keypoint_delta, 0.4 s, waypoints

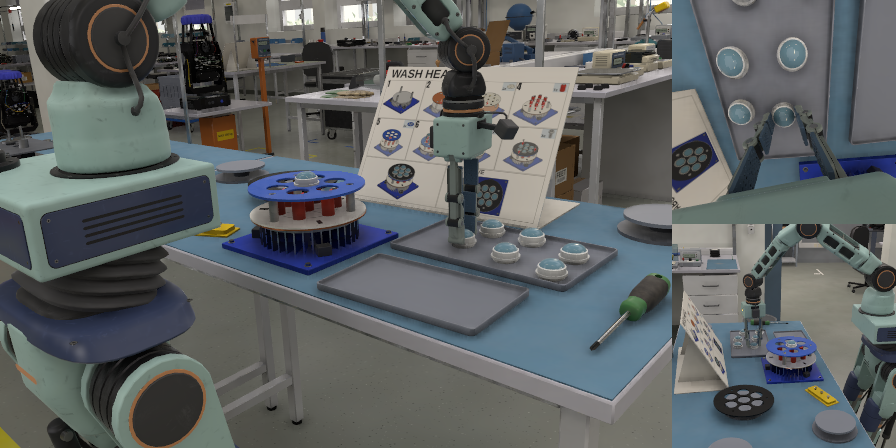R 189 334 1021, 0 100 0, -56 0 -83, 37. Base. Camera 371, -2 30 95, 100 6 0

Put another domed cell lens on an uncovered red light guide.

R490490503496499494505499507
